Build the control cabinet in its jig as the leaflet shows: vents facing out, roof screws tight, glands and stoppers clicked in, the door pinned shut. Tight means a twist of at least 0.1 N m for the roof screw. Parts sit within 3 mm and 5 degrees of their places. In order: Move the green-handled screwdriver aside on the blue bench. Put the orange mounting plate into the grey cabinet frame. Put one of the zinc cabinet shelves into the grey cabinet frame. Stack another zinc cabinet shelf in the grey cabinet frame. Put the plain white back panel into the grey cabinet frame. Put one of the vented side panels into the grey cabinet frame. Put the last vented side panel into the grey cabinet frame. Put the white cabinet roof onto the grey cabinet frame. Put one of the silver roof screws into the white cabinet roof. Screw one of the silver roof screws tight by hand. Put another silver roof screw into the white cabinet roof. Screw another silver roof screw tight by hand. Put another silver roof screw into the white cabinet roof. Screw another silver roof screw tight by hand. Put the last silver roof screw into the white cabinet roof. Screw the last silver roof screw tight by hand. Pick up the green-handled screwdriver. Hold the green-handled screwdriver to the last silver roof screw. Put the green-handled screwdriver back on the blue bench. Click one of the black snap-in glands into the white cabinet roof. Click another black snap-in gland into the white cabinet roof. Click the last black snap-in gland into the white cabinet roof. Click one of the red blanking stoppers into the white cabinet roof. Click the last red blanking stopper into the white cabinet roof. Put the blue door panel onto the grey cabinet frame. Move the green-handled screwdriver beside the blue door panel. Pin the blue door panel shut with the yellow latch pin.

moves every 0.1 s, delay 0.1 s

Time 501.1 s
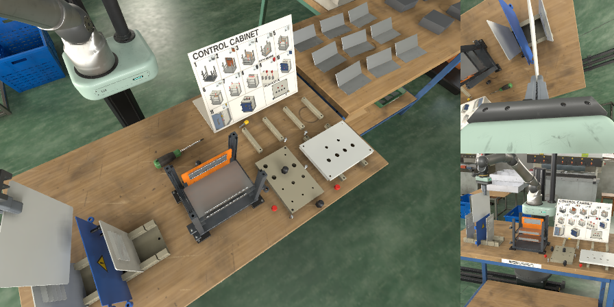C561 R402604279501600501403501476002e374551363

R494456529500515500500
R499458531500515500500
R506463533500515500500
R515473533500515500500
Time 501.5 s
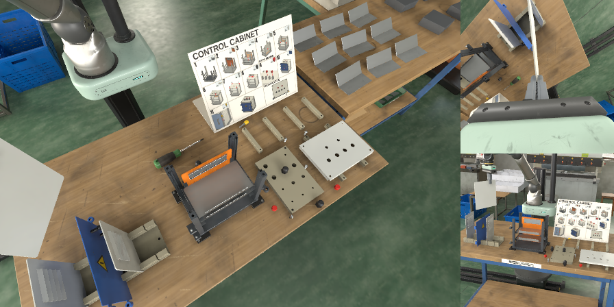C561 R400586292501600501400501499002e373539376

R523483532500514500500
R525491527500512500500e504489519
R526497522500510500500
R531500520500511500500
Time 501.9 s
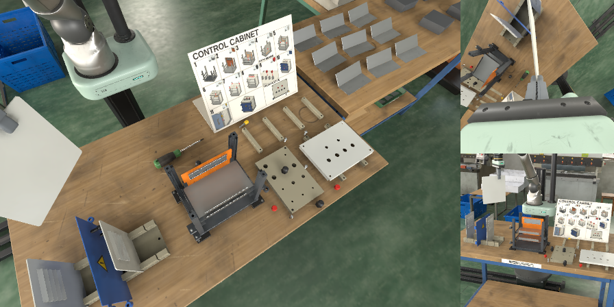C561 R410579305500600500402500519002e375532387

R540501523500512500500
R546501522500513500500
R548502518500514500500
R550504515500514500500
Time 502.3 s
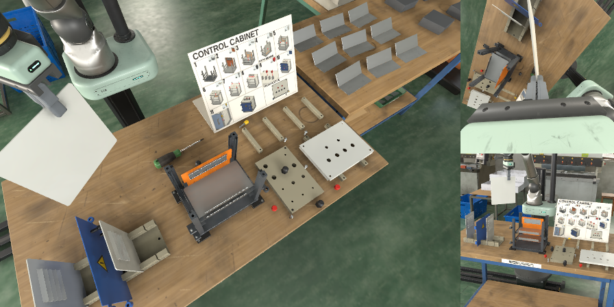C561 R428580314500600501408500538002e380530391

R551504513499514500500
R551504512499514500500
R551504512500514499500
R551504513500514499500
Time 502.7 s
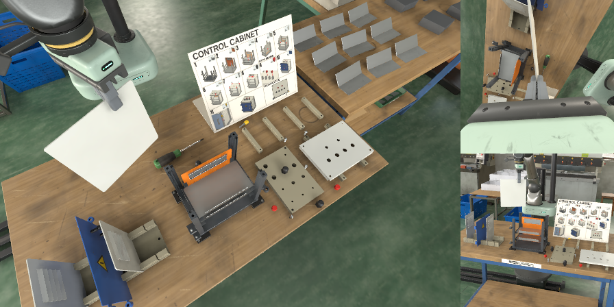C561 R451582320500600500418500557002e391534388

R550504513500514500500
R551504512500514500500
R550504512499514500500
R548504512499513500500
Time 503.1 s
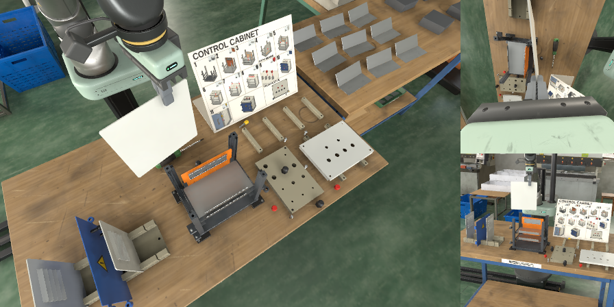C561 R477584326500600500435500576002e409544384

R543503511500512500500
R532503507500509500500
R520502505499505500500
R509500503
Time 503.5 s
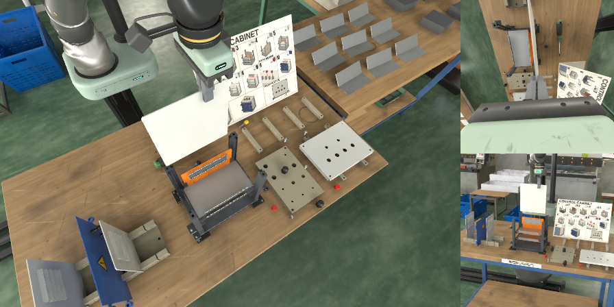C561 R491586329500600500445500584002e421553382

R503500501500501499500
hold
R499499500500500500500
hold
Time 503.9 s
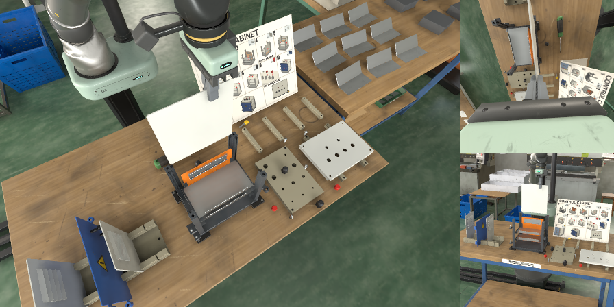C561 R492586329501600500447500585002e423555382

hold
R499499500
hold
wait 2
R500503500
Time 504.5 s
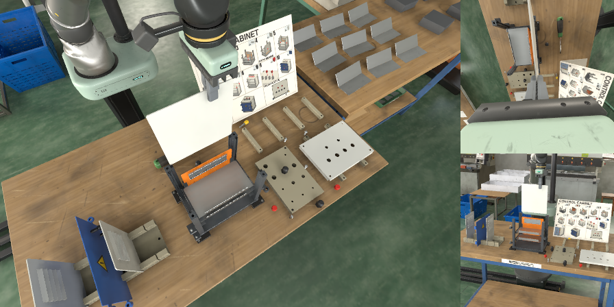C561 R492586329500600500446500584002e423555382

R500507499500499501500
R500509499
R500510500
R499508501
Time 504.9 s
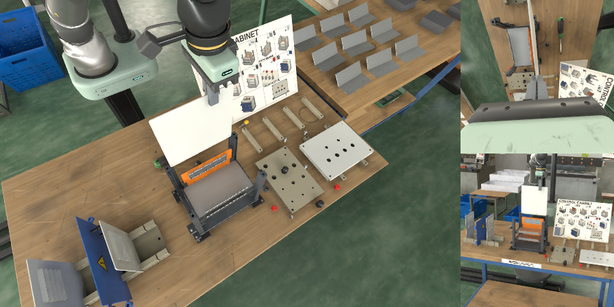C561 R492590329500600500446500584002e422554382

R499507501e494496498
hold
R499500500
hold
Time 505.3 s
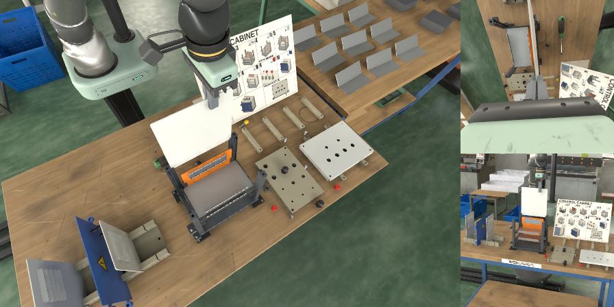C561 R492592329500600500446500584002e421552382

hold
R500508500
R500517500
R499527500
R499535500
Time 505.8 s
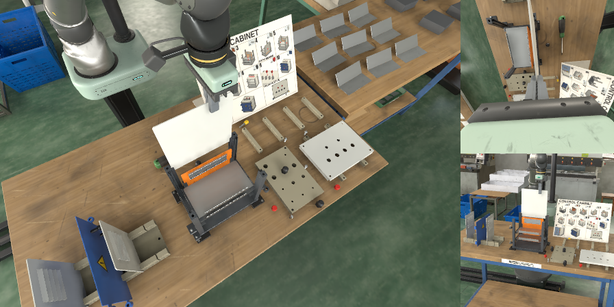C561 R492596329500600500446500584002e420552382

R499540500
R500541500
R500540500
R500540500
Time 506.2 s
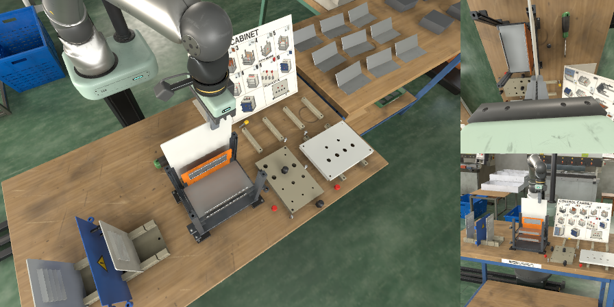C561 R492613329500600500446500584002e418551381

R500540500
R500538500
R500530500e501507493
R500522500
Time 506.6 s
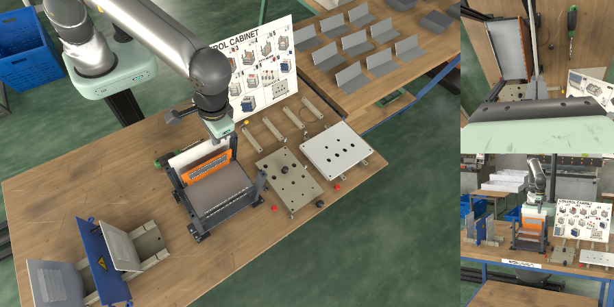C561 R492632329500600500446500584002e419554378

R499514500
R500508500
R500503500
R500501500
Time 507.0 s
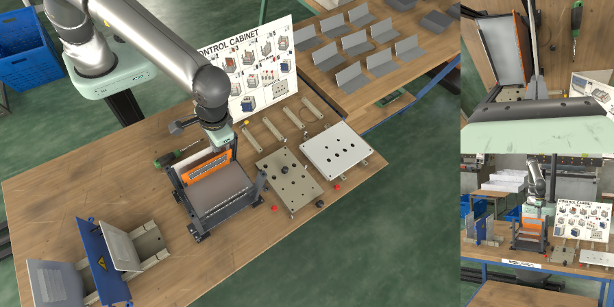C561 R492638329500600500446500584002e419555377

hold
hold
R500500500500500500514
R500500500500500500513
hold
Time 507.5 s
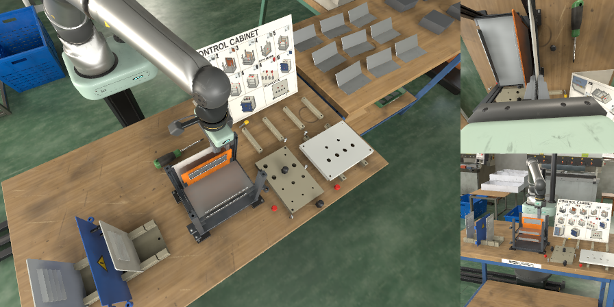C561 R492638329500600500446500584015e419555377

hold
hold
hold
R500492500
R499482499
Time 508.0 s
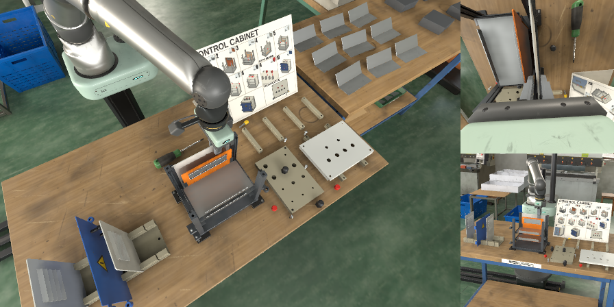C561 R492638329500600500446500584015e419555377

R495474496500503500500
R490472489500508500500
R479482478500516500500
R469493468500524500500
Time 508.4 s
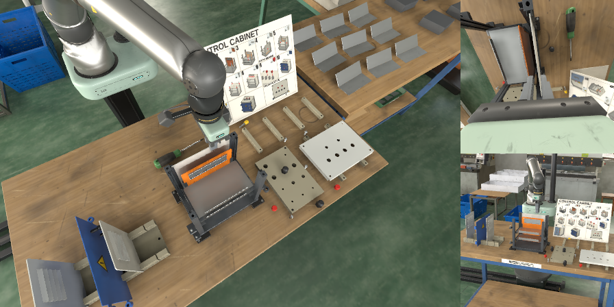C561 R489627326500600500454500589015e417552378

R463499462500527500500
R464499462500527500500
R464499463500527501500
R464499463500527501500
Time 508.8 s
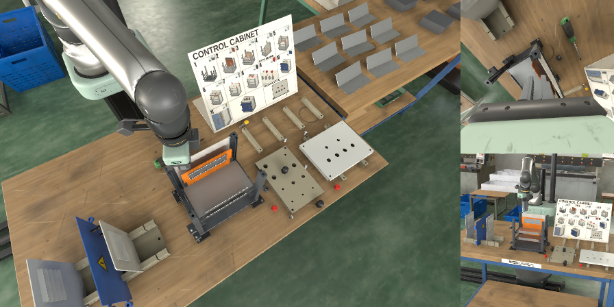C561 R473626310500600500493500600015e412552375

R464499463499527500500e488507485
R464498463499527500500e487508484
R464499463499527500500
R465500462499527500504
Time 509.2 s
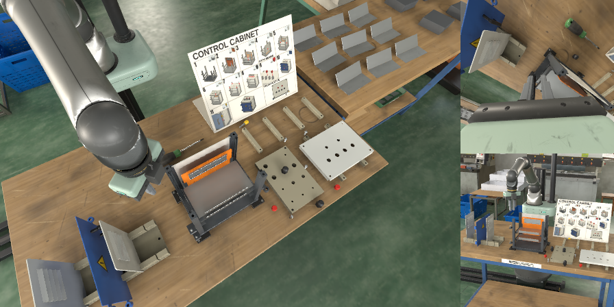C561 R456625293499600500534501594015e407555369

R467502461500527500500
R468505460500527500507
R472509462500525500500
R476509465499522500503
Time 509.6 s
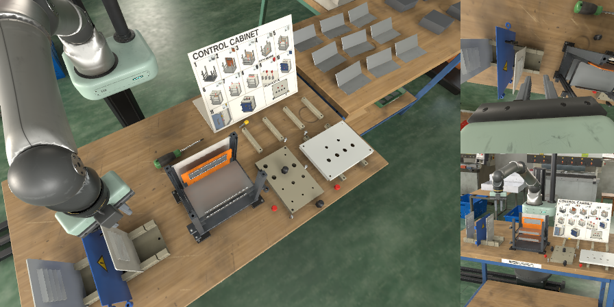C561 R440627274499600500573500569025e403567357

R483509473499517501500
R490506482499511501500
R496503491500505500500
hold
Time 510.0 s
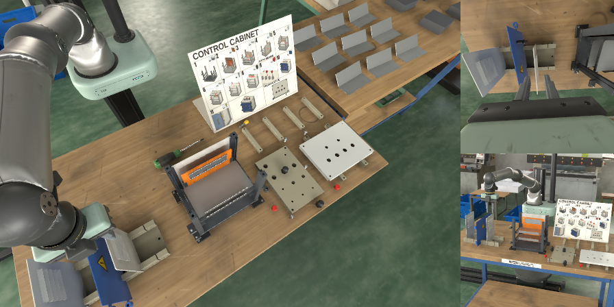C561 R435630266499600499584502554028e403578351

hold
hold
hold
hold
hold
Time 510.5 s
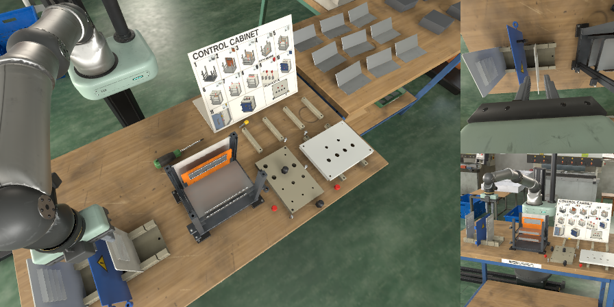C561 R435630266499600500584501554028e403580350

R501507497
R502515495
R502520494500501500500
R501520496
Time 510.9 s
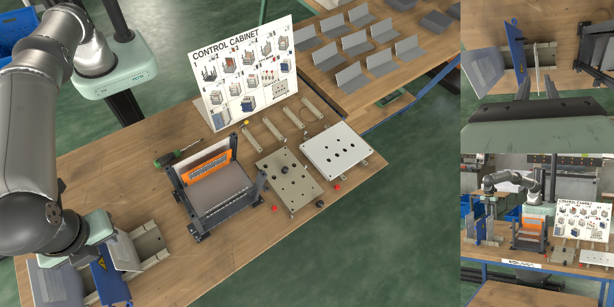C561 R435635264499600500584501554028e403585348

R500517498
R500512500
R500506500
hold
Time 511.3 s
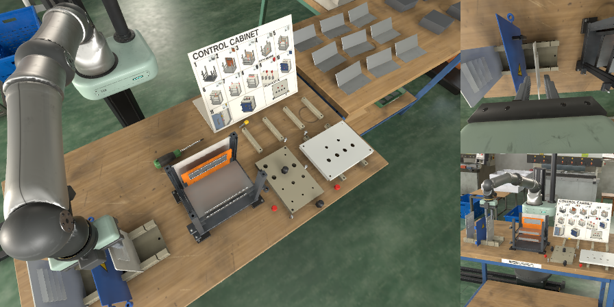C561 R435641264499600500585501553028e403585348

hold
R500500500500500500472
hold
R500500500
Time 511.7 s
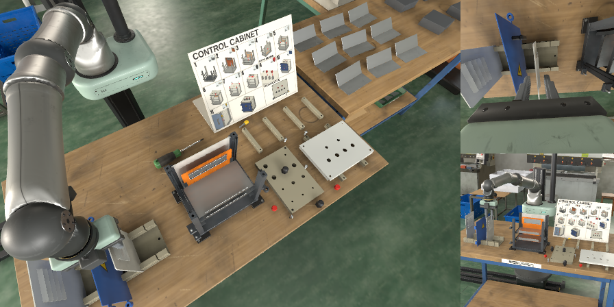C561 R435641264499600500585501553001e403585348

hold
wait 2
R499491502
R499482504500499500500
R498475508499495499500
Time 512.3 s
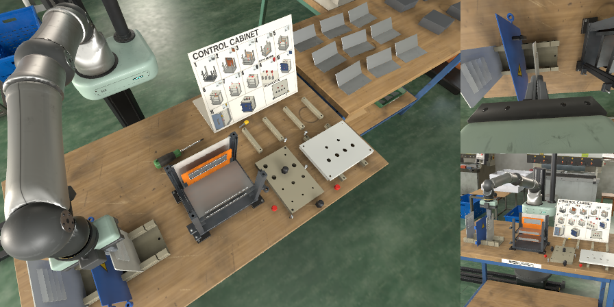C561 R435639264499600500584501554002e403583349

R498472512500490499500
R498467519500479500500
R498468523500470500500
R498469525500467500500
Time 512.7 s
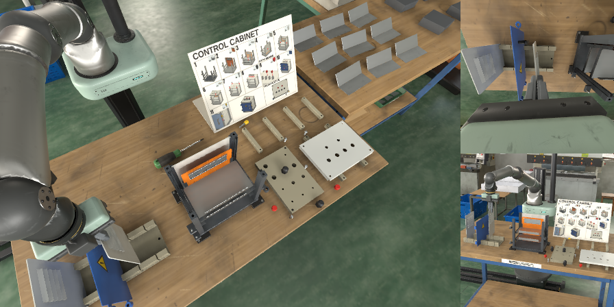C561 R434626271500600498570501572002e400566357

R497469524500467500500e486466520
R498469525500468500500e485469520
R498469525500468501500e487472522
R498469525499467501500
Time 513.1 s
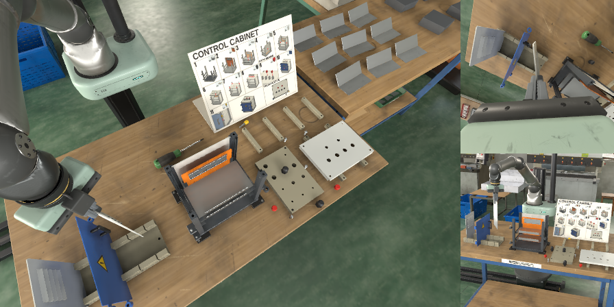C561 R433614280500600498533502595002e396554364

R498469524500467500500
R498469525500468500500
R498469525500468501500
R498469525499467501500
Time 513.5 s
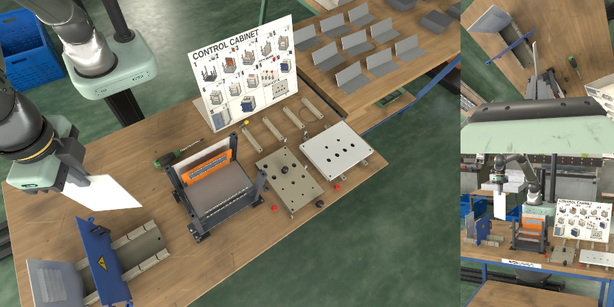C561 R433601291501600497483503598002e391543373

R498469525499467500500
R498469525500468501500
R499470524500468501500
R502475522499470501500
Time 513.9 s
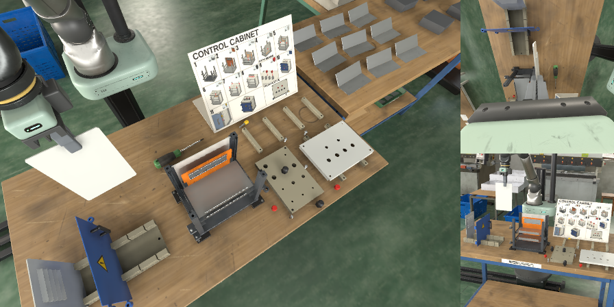C561 R432585304501600496433504574002e386534385

R505482519499473500500
R517492509499473501500
R529502497499471501500
R536507491499469501500e515518476
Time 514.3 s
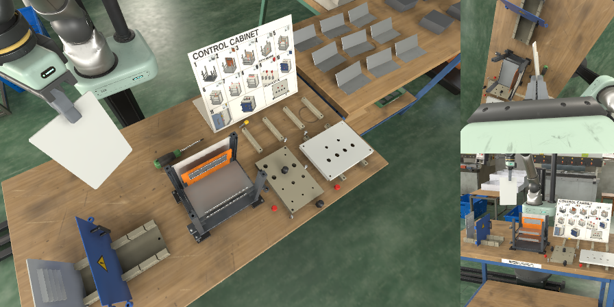C561 R435579310502600495410504543002e385533388

R536506490499468501500e518521474
R537506490499468501500
R539507490498468501500
R538507490498468501500
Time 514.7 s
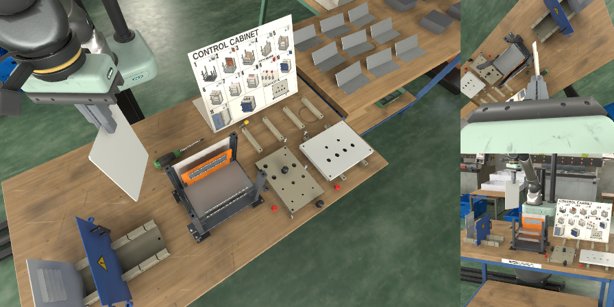C561 R451582305503600495400503495002e394542377

R535506491499470501500
R527505492499476501500
R519503494499483501500
R509500497499492500500
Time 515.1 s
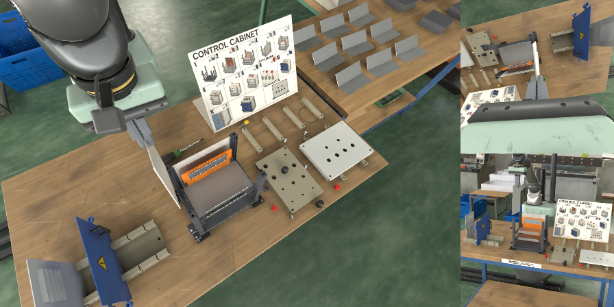C561 R466585301503600495412501453002e408555369

R503501499
hold
hold
hold
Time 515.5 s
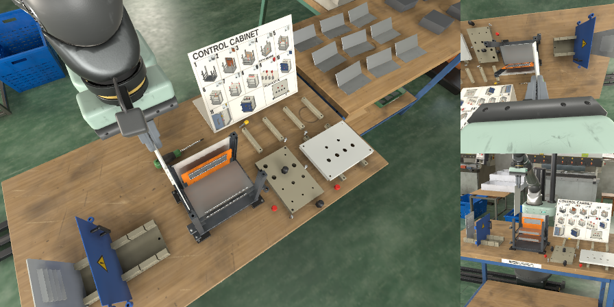C561 R469585300504600494415500447002e411559368

hold
R500499500
hold
hold
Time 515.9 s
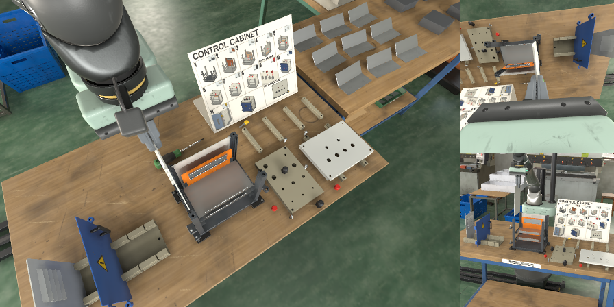C561 R469585300504600494415500447002e411559368

hold
R501504499500499500500
R501508498501499501500
R501510497
R502511497501500501500
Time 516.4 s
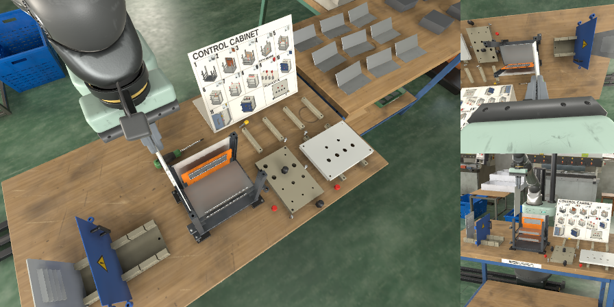C561 R469587300503600495416500446002e412560367

R500509498501500501500
R501508499501500501500
hold
hold
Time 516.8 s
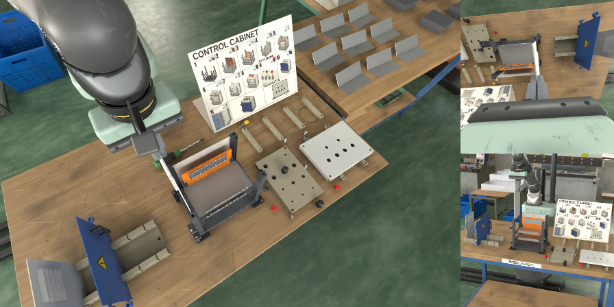C561 R470592299502600497416500446002e413562366

hold
R501507499501500500500
R501514497502500501500
R502521496502500501500
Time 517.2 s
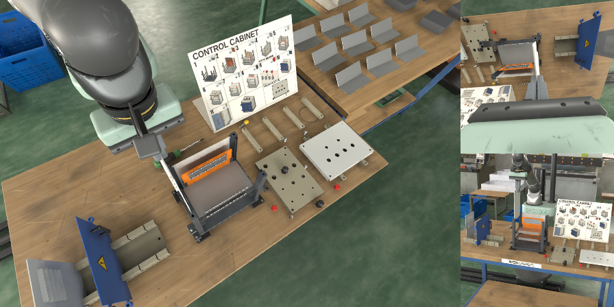C561 R470593299502600497416500446002e413563365

R502526498501500501500
R500534499
R500540500
R500542500
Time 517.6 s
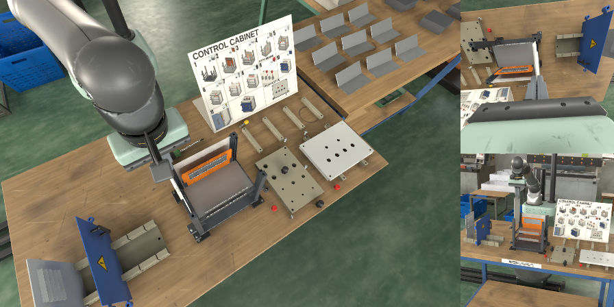C561 R470605298500600499416500446002e411563364

R500543500e490502493
R500543500e492504492
R500541500
R500534500
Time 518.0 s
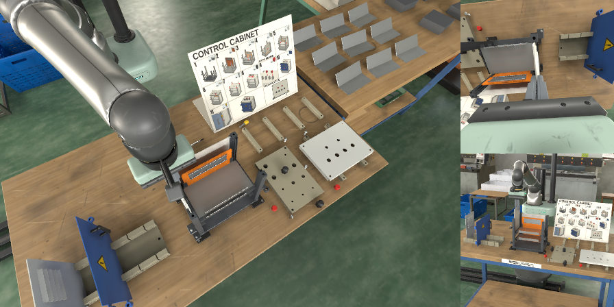C561 R470624298500600499416500446002e406563362

R500525500
R500516500
R500509500
R500505500
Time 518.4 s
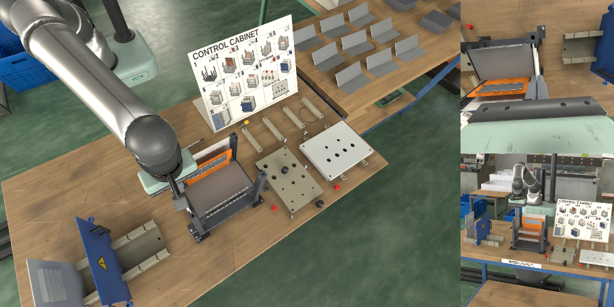C561 R470636298500600499416500446002e406565360

hold
hold
R500501500501500500515
R500501500501500500513
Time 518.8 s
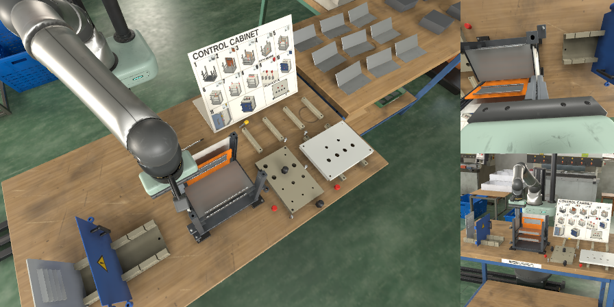C561 R470638298500600499416500446002e406565360

R500500500
hold
hold
hold
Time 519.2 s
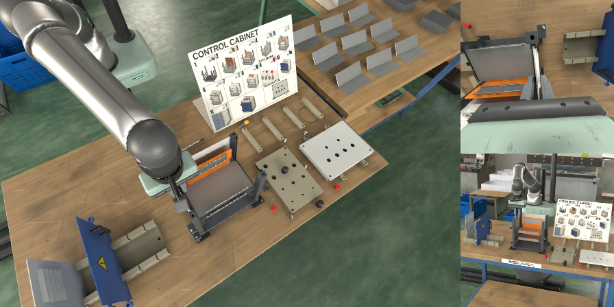C561 R470638298500600500416500446015e406565360

R500491501
R498482501
R494474499499500500500
R488471495498500500505
